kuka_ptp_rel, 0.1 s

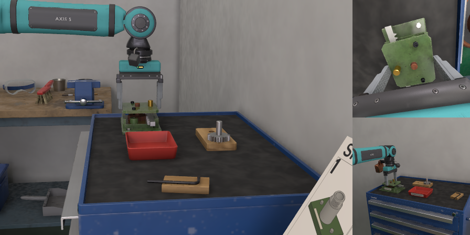R joints 7 6 86 0 88 -91, 713 -83 1025, 0 0 -100, -99 11 0, 96. Camera 494 -1310 1277, 25 94 -23, 97 -25 1

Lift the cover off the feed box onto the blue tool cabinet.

PTP_REL {A1 0.01, A2 0.05, A3 -0.78, A4 0.00, A5 0.73, A6 -0.01}
GRIP(85.6)
